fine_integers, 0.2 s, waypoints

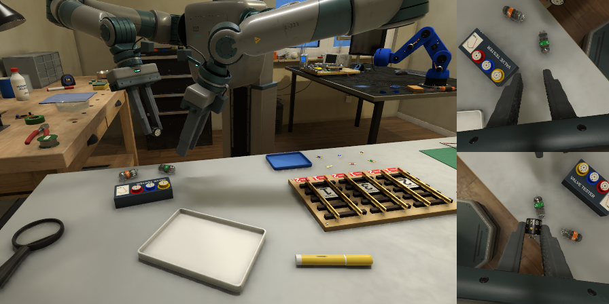R 507 148 113, -2 34 -94, 100 1 -2, 24. L 517 295 99, 15 -39 -91, -94 -35 0, 34. Camera 930 790 363, -69 -60 -40, -65 76 -2
50747,14777,11275,-20125,-20338,-3383,2393,51699,29465,9863,23399,-16284,5161,3382

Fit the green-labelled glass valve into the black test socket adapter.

51510,10520,12090,-20265,-20453,-3042,1511,51535,22118,8255,23347,-16255,5225,3382
